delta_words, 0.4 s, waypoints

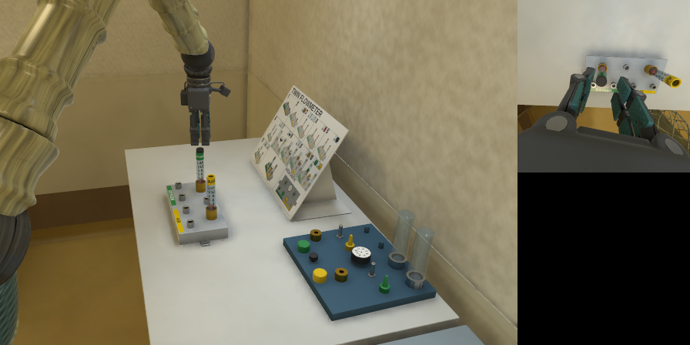R -149 530 1268, 0 100 0, 4 0 -100, 40. Base. Camera 743, 1 45 89, 100 -3 0

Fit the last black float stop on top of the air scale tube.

R right 97 down 34 near 100 cw 19 close 1
